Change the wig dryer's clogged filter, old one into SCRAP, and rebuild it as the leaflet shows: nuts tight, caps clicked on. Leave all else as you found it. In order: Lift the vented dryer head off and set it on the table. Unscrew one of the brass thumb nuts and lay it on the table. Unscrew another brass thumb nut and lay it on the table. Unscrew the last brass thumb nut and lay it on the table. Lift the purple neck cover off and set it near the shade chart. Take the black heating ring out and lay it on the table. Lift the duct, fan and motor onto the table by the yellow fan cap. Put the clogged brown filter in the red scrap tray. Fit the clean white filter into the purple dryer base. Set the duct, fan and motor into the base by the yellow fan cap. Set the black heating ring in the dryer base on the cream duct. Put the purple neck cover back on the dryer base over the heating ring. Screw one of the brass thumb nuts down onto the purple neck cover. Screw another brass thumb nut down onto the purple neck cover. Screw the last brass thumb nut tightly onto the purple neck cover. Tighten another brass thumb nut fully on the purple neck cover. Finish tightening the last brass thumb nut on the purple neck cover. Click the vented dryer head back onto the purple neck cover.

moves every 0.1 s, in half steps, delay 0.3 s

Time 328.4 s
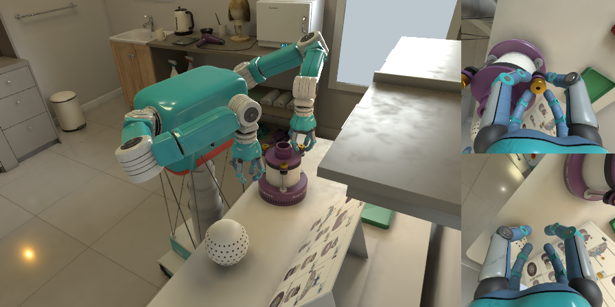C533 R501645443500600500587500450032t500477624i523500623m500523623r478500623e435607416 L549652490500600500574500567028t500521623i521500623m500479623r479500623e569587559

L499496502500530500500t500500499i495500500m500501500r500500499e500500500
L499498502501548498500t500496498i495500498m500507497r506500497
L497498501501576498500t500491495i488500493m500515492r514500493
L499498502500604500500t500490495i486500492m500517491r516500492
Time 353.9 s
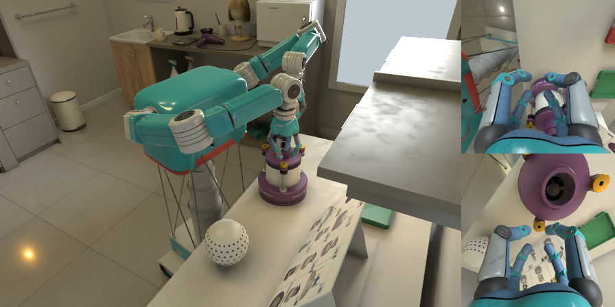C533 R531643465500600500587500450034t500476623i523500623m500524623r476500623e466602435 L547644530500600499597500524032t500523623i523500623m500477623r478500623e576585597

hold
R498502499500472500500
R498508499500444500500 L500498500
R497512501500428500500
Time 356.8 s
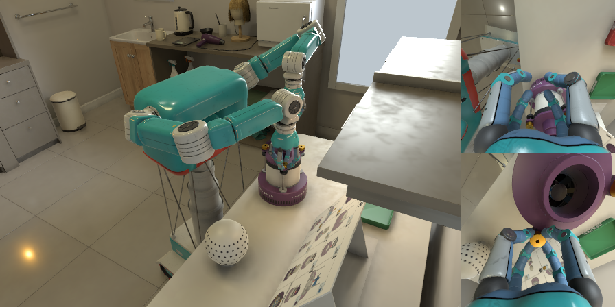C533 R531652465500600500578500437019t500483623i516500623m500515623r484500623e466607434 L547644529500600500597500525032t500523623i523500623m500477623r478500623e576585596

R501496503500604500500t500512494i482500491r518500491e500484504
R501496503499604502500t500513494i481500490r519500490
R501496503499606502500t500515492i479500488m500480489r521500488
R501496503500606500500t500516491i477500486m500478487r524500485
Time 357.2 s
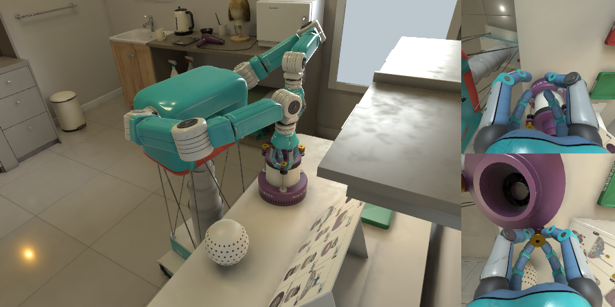C533 R531652465500600500512500401019t500483623i516500623m500515623r484500623e465604434 L547644529500600500597500525032t500523623i523500623m500477623r478500623e576585596

R501496503500604500500t500517491i476500486m500477486r525500485
R501496503500604500500
R501496503500606500500
R501496503500604500500e500482506
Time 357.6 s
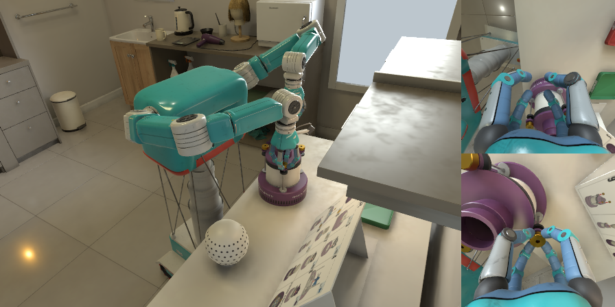C533 R530652465500600500439499421018t500484623i516500623m500516623r484500623e465602435 L547644529500600500597500525032t500523623i523500623m500477623r478500623e576585596

R503496503500604500500
R503496503500606500500
R503496503500606500500
R504496501500604500500
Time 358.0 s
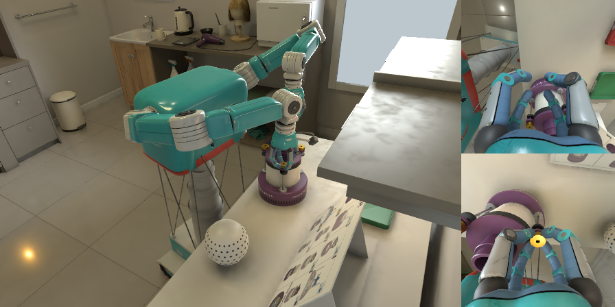C533 R530653465499600500401499486018t500484623i516500623m500516623r484500623e465598436 L547644529500600500597500524032t500523623i523500623m500477623r478500623e576585596

R504496501500604500500
R504496501500606500500
R504496501500606500500e498478510
R497498501500478500500t500515491i473500484m500475485r523500485
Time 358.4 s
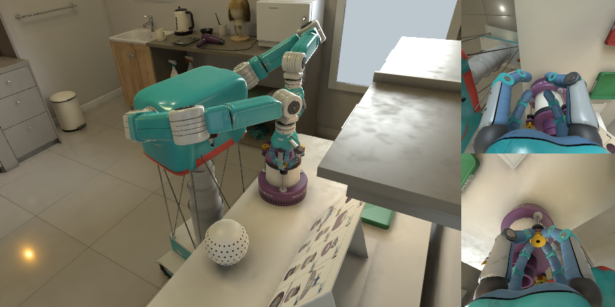C533 R530653465500600500420500560019t500484623i516500623m500516623r484500623e464595437 L547644530500600500597500524032t500523623i523500623m500477623r478500623e576585596

Rm500474484r519500487
hold
Rt500514492i471501483m501475485r519501488
hold
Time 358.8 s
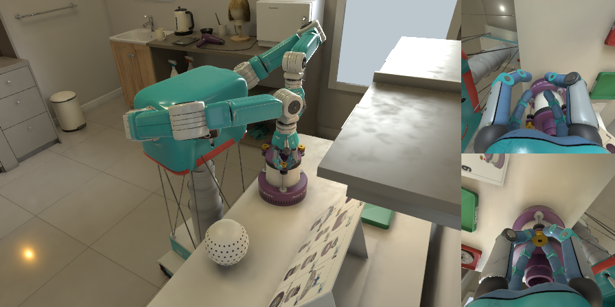C533 R531653466500600500427500568018t500486622i520500624m500517623r487500622e464594437 L547644530500600500597500525032t500523623i523500623m500477623r478500623e576585596

R494498500499504502500t500513493i471501483m501475485r519501489
R494498500499520502500i471501483m502475485r519501489
R494498500500536500500i471501483m502475485r519501489
R494498500500540500500i471502482m502474484r519502488
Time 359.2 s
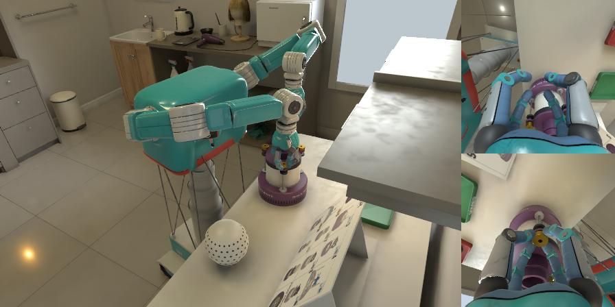C533 R531653466500600500427500569018t500485622i519500624m500517623r487500622e464594438 L547644530500600500597500525032t500523623i523500623m500477623r478500623e576585596

R496498500500536500500i471502482m503475484r519502488
R497498501500520500500t501515492i471502482m503475484r520502488
Rt501515492i472502483m503475485r520502488
R497496501500502500500t501515492i473502484m503475485r520502488
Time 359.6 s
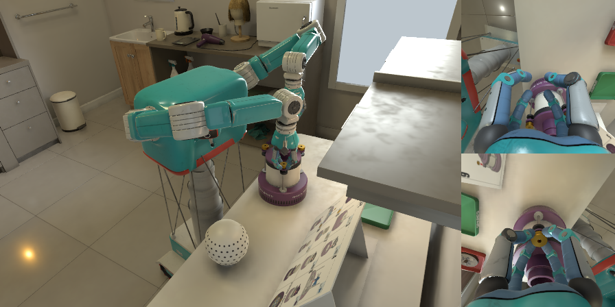C533 R531653465500600500448500585018t500485623i518500624m500516623r486500622e464593438 L547644530500600500597500525032t500523623i523500623m500477623r478500623e576585596

Rt501515492i473502484m503475485r520502488
Rt501515492i472502483m503475485r520502488
Rt501511494i479502489m502482490r515502492 Lt500501500i501500500m500499500r499500500
Rt500503499i494501498m501494498r505500498
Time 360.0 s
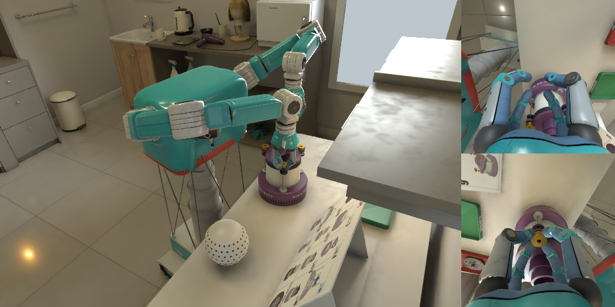C533 R531653465500600500450500587018t500484623i517500624m500516623r486500622e464593438 L547644529500600500597500525032t500523623i523500623m500477623r478500623e576585596

R497492501t500499500i501500500m500501500r499500500 Lr499500500
R497474501t500498500i502500500m500502500r498500500
R497452501t500497499i503500499m500503499r497500499
R496434500500498500500t500496499i504500499m500504499r496500499
R490434494500494500500t500496500m500504500r495500500
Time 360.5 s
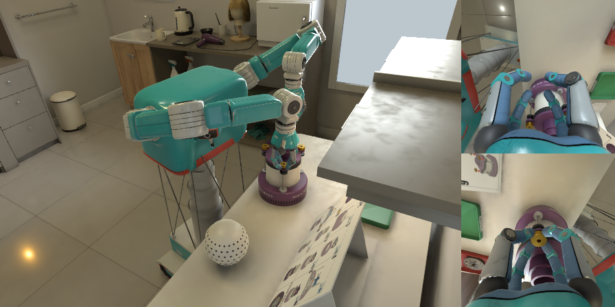C533 R531652465500600500450500587022t500482623i519500624m500518623r483500623e464592438 L547644529500600500597500525034t500524623i523500623m500477623r477500623e576585596

R478452479500486500500r496500501
R464478460500476500500r497500501 L495496496
R444504439500464500500 L481492482
R431520423500454500500 L467488463
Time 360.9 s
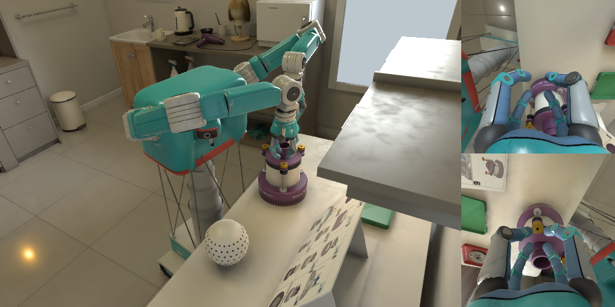C533 R529639464500600500447500585029t500479623i522500623m500521623r480500622e460587438 L547644530500600500597500525034t500524623i523500623m500476623r477500623e576585596

R423526413500446500500 L450484441
R418528409498444499500t500499500 L438480428
R416530409498444499500 L429478418
R415528410500442500500 L426478415
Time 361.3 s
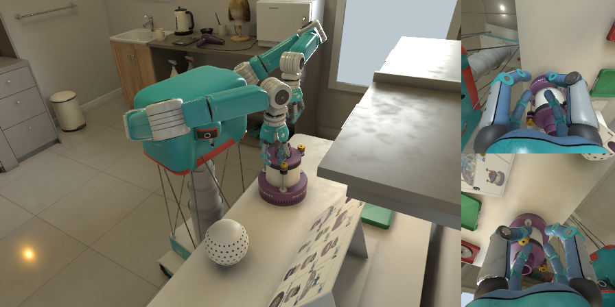C533 R517641450500600500425500566030t500478623i523500623m500522623r478500623e446591426 L542643524500600500597500525034t500524623i523500623m500476623r477500623e574582586

R417528411500442500500 L428480420
R419528412498444499500e413520481 L436484427
R425526419498448499500 L449498443
R436520429500454500500 L465516463
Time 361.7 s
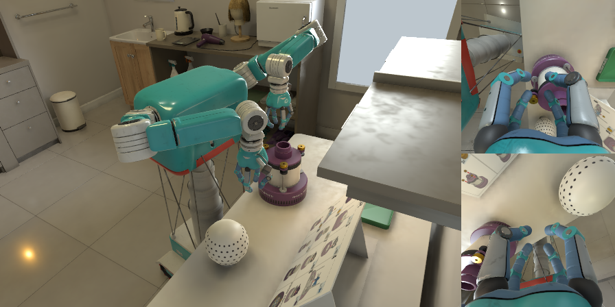C533 R499648430500600500404500529031t500477623i523500623m500522623r478500623e426598417 L528639506501600500597499525034t500524623i523500623m500476623r477500623e566578564

R452514449500466500500 L482528480e487506473
R468510466499478502500 L492530493
R484502485 L498518499
R494498498500496500500
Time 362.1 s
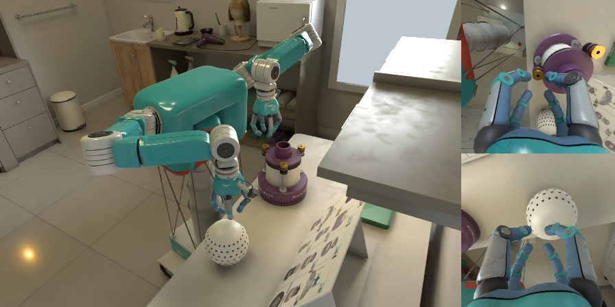C533 R485654413500600500400500493031t500477623i523500623m500522623r478500623e411601415 L518641495501600500597499525034t500524623i523500623m500476623r477500623e560579553

hold
hold
L499510502499486502500
L501522503499474502500
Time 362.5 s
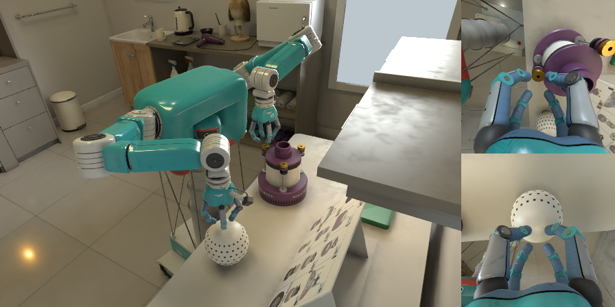C533 R482655410500600500401500486031t500477623i523500623m500522623r478500623e409602415 L518644494501600500597499525034t500524623i523500623m500476623r477500623e560580552

L501524503500478500500
L499522502500486500500
L499520504
L499516502
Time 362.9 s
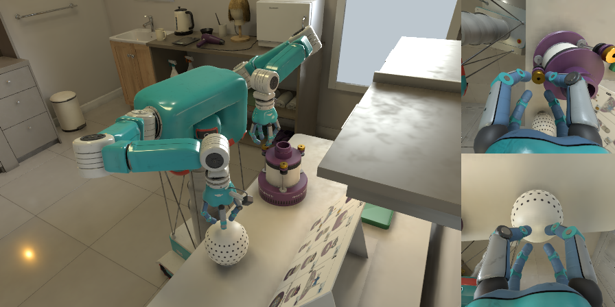C533 R482655410500600500401500486031t500477623i523500623m500522623r478500623e409602415 L518648494500600500593500536034t500524623i523500623m500476623r477500623e560580552

L497508501
hold
hold
hold
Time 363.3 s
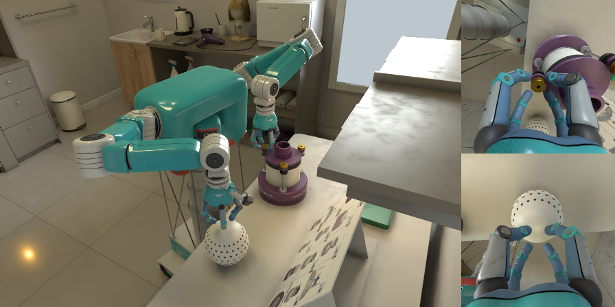C533 R482655410500600500401500486031t500477623i523500623m500522623r478500623e409602415 L518652494500600500592500540034t500524623i523500623m500476623r477500623e561582551

L502496501t500496500i496500500m500504500r506500500
L503496499
L500496500500502500500t500496500i496500500m500504500
Lt500496500i495500500m500504500r506500499
L499498502501504498500t500496500i495500500m500504500r506500499
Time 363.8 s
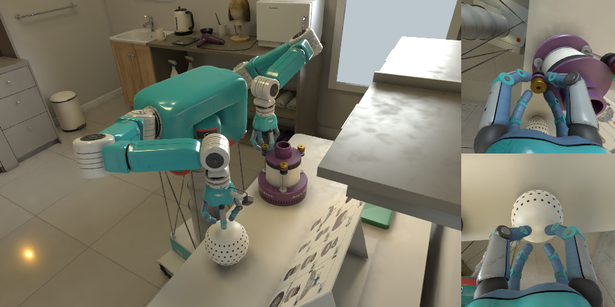C533 R482655410500600500401500486031t500477623i523500623m500522623r478500623e409602415 L518652494500600500592500539029t500521623i521500623m500479623r480500624e561582551

L499498502501506498500t500496500i495500500m500504500r501500500
L499498502500508500500i500500499m500499500
L499498502500514500500t500495497i490500495m500509496r511500495
L499498502500530500500t500490494i483500491m500516491r519500490
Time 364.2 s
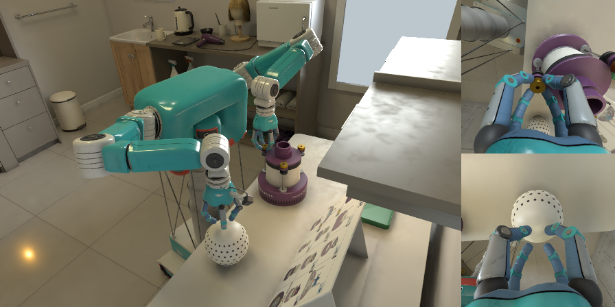C533 R482655410500600500401500486031t500477623i523500623m500522623r478500623e409602415 L518652494501600500593499537022t500517623i518500624m500482623r483500624e561582551

L497498501500548500500t500490494i482500491m500518490r519500489
L499496502498572499500m500517491r518500490
L499496502498592499500m500516492
L499496502500600500500
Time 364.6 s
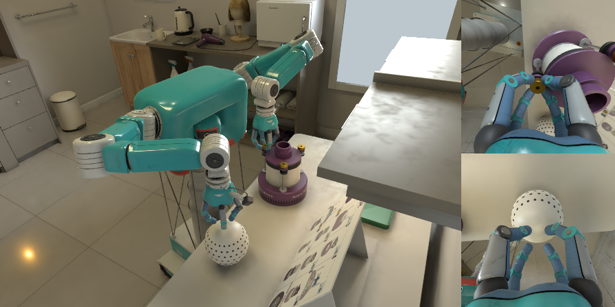C533 R482655410500600500401500486031t500477623i523500623m500522623r478500623e409602415 L518652494500600500599500515019t500515622i516500622m500483622r484500623e562584551

L499496502501602498500i484500492
L499496502499604497500
L499496502498604499500t500490495i483500491m500517491r519500490
L501496503500606500500t500488494i481500490m500520490r521500488
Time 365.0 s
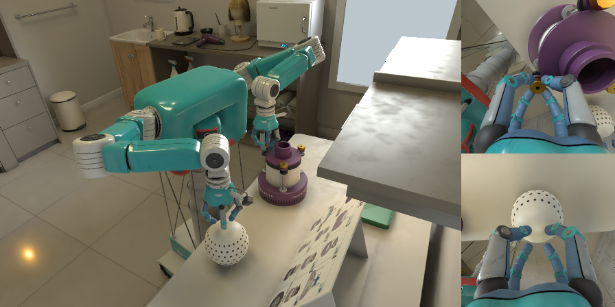C533 R482655410500600500401500486031t500477623i523500623m500522623r478500623e409602415 L518652494500600500584500446019t500515622i516500622m500483622r484500623e565590550

L501496503501606498500t500490495i483500491m500517491r519500489
L501498503499606497500t500488494i481500490m500519490r522500488
L501498503498606499500t500486493i479500488m500521488r524500486e505516498
L501498503500606500500t500486492i478500487m499522487r525500485
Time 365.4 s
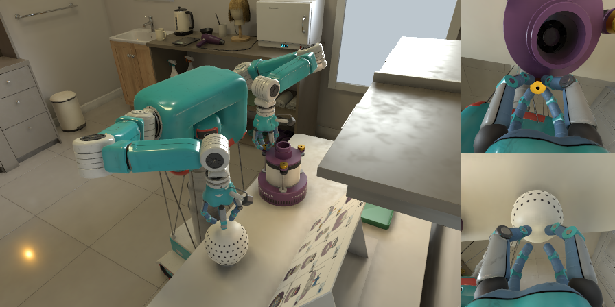C533 R482655410500600500401500486031t500477623i523500623m500522623r478500623e409602415 L518652494500600500521500402019t500516622i516500622m500483622r484500623e567595548

L501498503501602498500
L501498503499604497500m499522487
L501498503499606497500
L501498503500606500500
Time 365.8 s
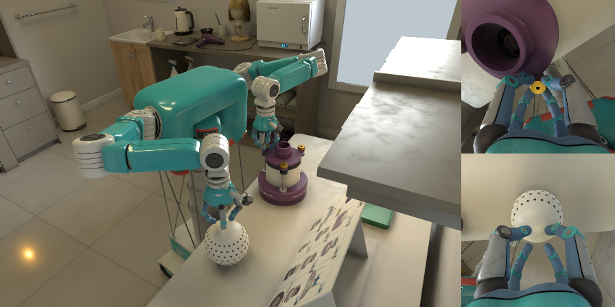C533 R482655410500600500401500486031t500477623i523500623m500522623r478500623e409602415 L518652494499600500446500416019t500516622i516500622m500484622r484500623e568599548

L504498501500604500500
L504498501501604498500
L502498501499604497500
L502498501499606497500
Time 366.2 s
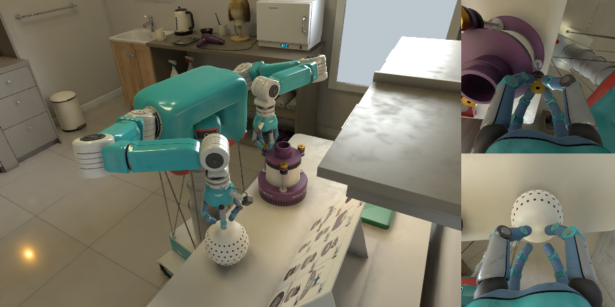C533 R482655410500600500401500486031t500477623i523500623m500522623r478500623e409602415 L518652494499600500402499479019t500516622i516500622m500484622r484500623e569604547

L502498501500606500500
L502498501501604498500
L502498501499604497500
R500498500 L502498501500604500500
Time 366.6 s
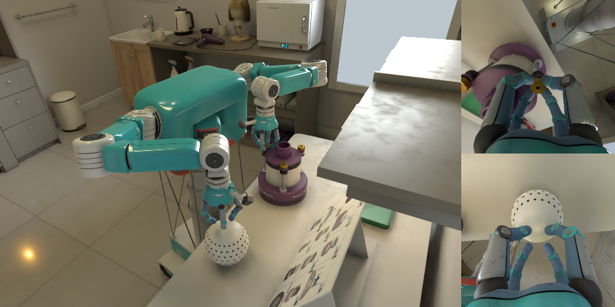C533 R482655410500600500401500486031t500477623i523500623m500522623r478500623e409602415 L518652494500600501416499554018t500516622i516500622m500484622r485500623e569608545

L502498501500604500500t500485492m499521488
L499498502500484500500
Lt500483491i473500485m499517490r518500489
hold
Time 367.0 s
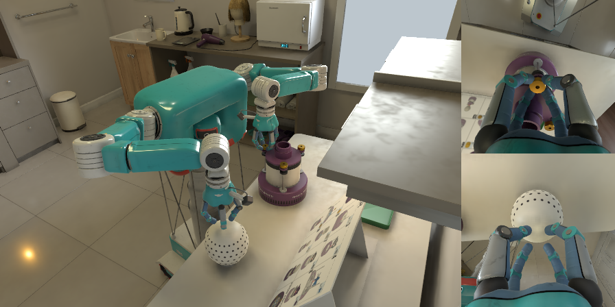C533 R482655410500600500401500486031t500477623i523500623m500522623r478500623e409602415 L519652494500600500476500597018t500517623i520500624m500486622r488500622e569612545

L490498503500498500500
hold
L492498503500502500500i473501484m501515491r517501489
L492498503500518500500i473501484m501515491r517501489
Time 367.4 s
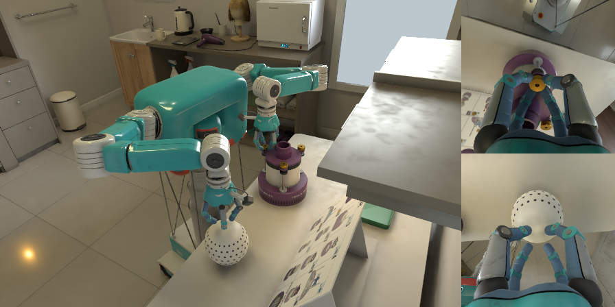C533 R482655410500600500401500486031t500477623i523500623m500522623r478500623e409602415 L519652494500600500452500588018t500518623i520500624m500487621r488500622e569611545

L492498503500536500500i473502484m501515491r517502489
L492498503500542500500i473502484m502515491r517502489
L492498503500538500500i473502484m502515491r517502490
L491498505500524500500i473502484m502515491r517503490
Lt501482490i472503484m503516491r517503490
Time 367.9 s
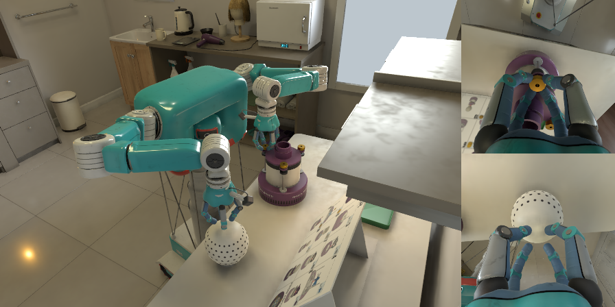C533 R482655409500600500401500486031t500477623i523500623m500522623r478500623e409602415 L519652494500600500468500595018t500518623i520500623m500487621r488500622e569612545

Li472503484m503517490r517503490
Lt501483490i472503484m503518490r517503490
L497496501500500500500i472503484m504518490r517503490
Lt501483491i472503484m504518490r517503490
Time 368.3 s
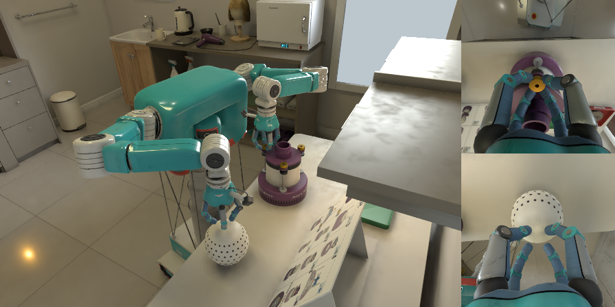C533 R482655410500600500401500486031t500477623i523500623m500522623r478500623e409602415 L519652494500600500481500598018t500517622i520500623m500485622r488500622e569612545

Lt501483490i472503483m504518490r516503490
Lt501483490i472503483m504517490r516503490
Lt501485492i475502487m502515492r514502493
L495498502t500494497i489501496m502506497r506501497
L492496503t500501500i501500500m500499500r499500500e499488502
L492482503501504498500t500502500i502500500m500498500r498500500e495468502
L495464502t500503500i503500500m500498500r498500500e494460504
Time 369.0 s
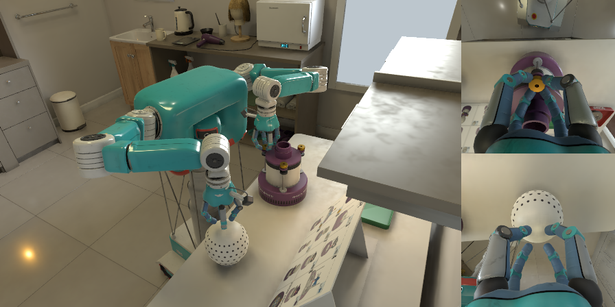C533 R482655410500600500401500486031t500477623i523500623m500522623r478500623e409602415 L519652494500600500480500598019t500517623i520500624m500485622r487500622e569612545

L497442503500500500500t500503500i504500500m500499499r499500499
L502430505500494500500i502500500m500497500r495500500e492450510
L507442516500480500500t500502500i500500499m500496500r494500500e497440525
L513460527500464500500m500497501r495500501e508454535
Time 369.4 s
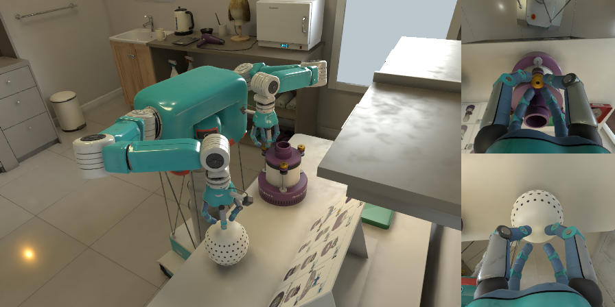C533 R482654410500600500401500486031t500477623i523500623m500522623r478500623e409601415 L518645494500600500482500598025t500520623i523500624m500482622r484500622e568605545

L524480544500442500500m500498501e521472549
L535500559500420500500r498500500
L539508569500404500500m500499500r498500500
L541510575499398502500r499500500
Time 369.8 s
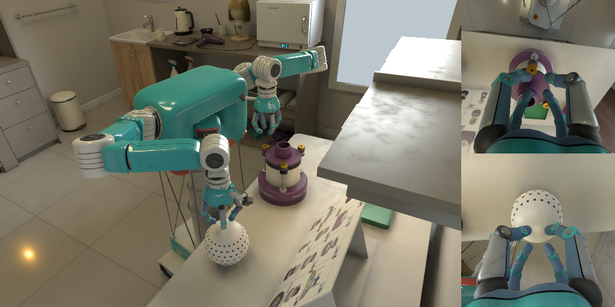C533 R482655410500600500401500486031t500477623i523500623m500522623r478500623e409602415 L521637500500600500456500590030t500522623i523500623m500478623r479500623e570595553

L543512577499394502500e529486595
L543512577502394501500e522484597
L543510577502394501500
L541510576500392500500
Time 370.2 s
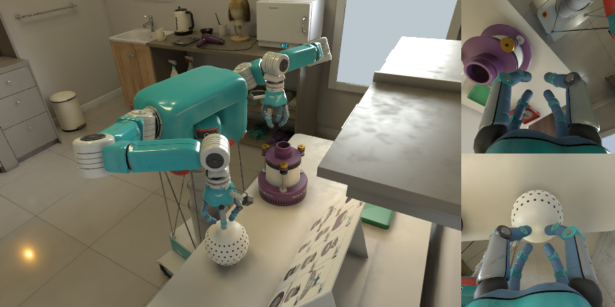C533 R482655410500600500401500486031t500477623i523500623m500522623r478500623e409602415 L531639515500600500407500536031t500522623i523500623m500478623r478500623e577592571

L543512575500392500500
L543510575500394500500
L538510571500402500500
L534508565500410500500
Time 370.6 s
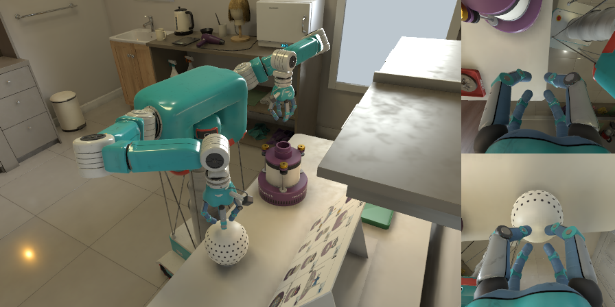C533 R482655410500600500401500486031t500477623i523500623m500522623r478500623e409602415 L540642532500600500410500457031t500522623i523500623m500478623r478500623e579591593

L528506550502430501500
L521504534502452501500
L510500517500474500500
L502498507
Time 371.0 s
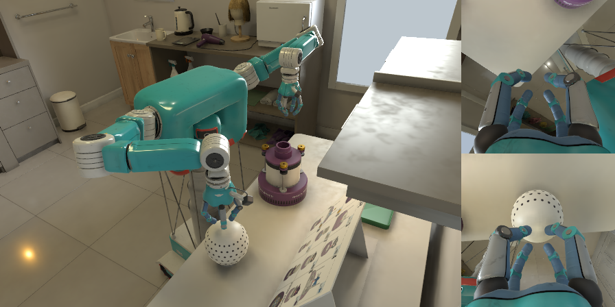C533 R482655410500600500401500486031t500477623i523500623m500522623r478500623e409602415 L548645545500600500454500411031t500522623i523500623m500478623r478500623e576593612

hold
hold
Rt500497500i503500500m500504500r496500500
Rt500489500i511500500m500512500r488500500
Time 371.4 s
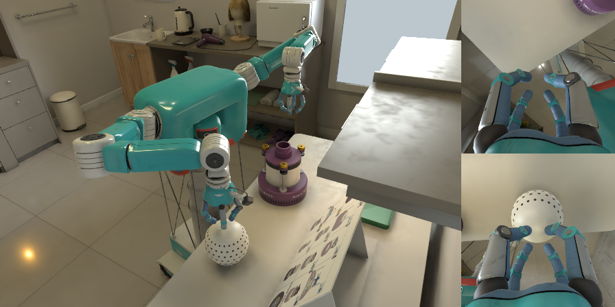C533 R482655410500600500401500486031t500477623i523500623m500522623r478500623e409602415 L549645548500600500465500406031t500522623i523500623m500478623r478500623e576593615

Rt500481500i519500500m500520500r480500500
Rt500476500i525500500m500525500r475500500
Rt500474500i527500500m500528500r473500500
Rt500473500i528500500m500528500r472500500
Rt500476499i528500497m500528497r472500497
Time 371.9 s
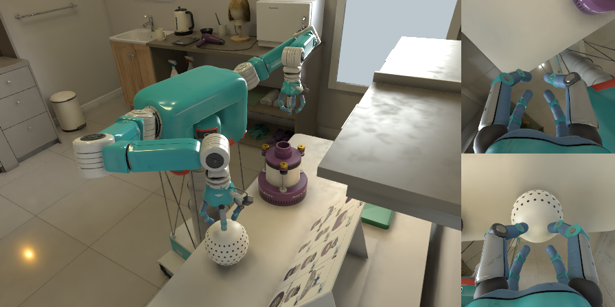C533 R482655410500600500401500486059t500463623i536500623m500536623r464500623e409602415 L549645548500600500465500406031t500522623i523500623m500478623r478500623e576593615

Rt500481497i521500496m500521496r479500496
Rt500489497m500512497
hold
hold
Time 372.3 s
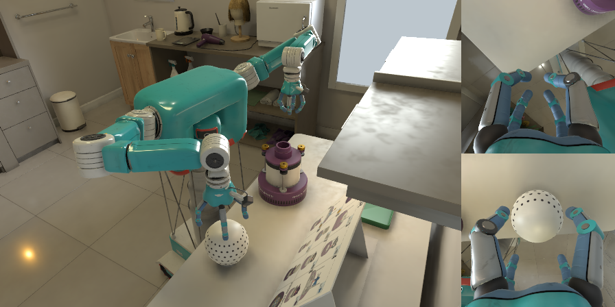C533 R482655410500600500401500486126t500430623i569500623m500569623r430500623e409602415 L549645548500600500465500406031t500522623i523500623m500478623r478500623e576593615

hold
hold
R499500502
R502520501
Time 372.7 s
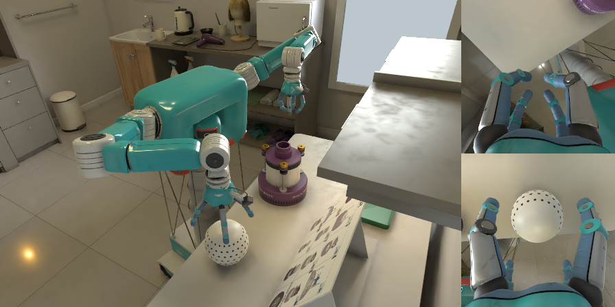C533 R482655410500600500401500486126t500422620i577500620m500578620r423500620e409602415 L549645548500600500465500407031t500522623i523500623m500478623r478500623e576593615

R504542500500502500500
R504564500
R503574499
R498566499
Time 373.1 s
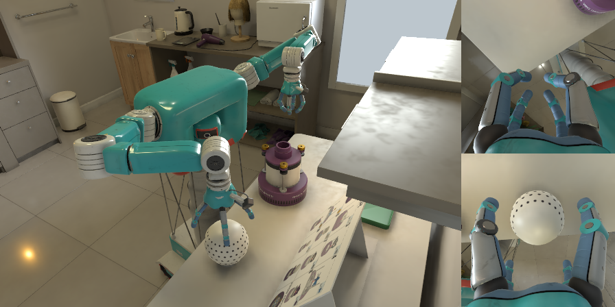C533 R482659410500600500401500486126t500422620i577500620m500578620r423500620e410603414 L549645548500600500465500407031t500522623i523500623m500478623r478500623e576593615

R498552499
R499538502
R499526502
R497512501
